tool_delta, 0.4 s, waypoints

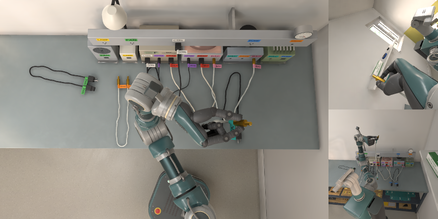R 162 553 43, 99 -6 14, 14 0 -99, 2, tips 22 34 124, 16 58 125, 6 45 62, -10 43 56, -22 42 51. Base. Camera 2125, 0 99 13, 100 0 0

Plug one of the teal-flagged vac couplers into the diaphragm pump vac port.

R500500500500500500498t500528487i506471485m500500501r500500500l500500500 B500500500
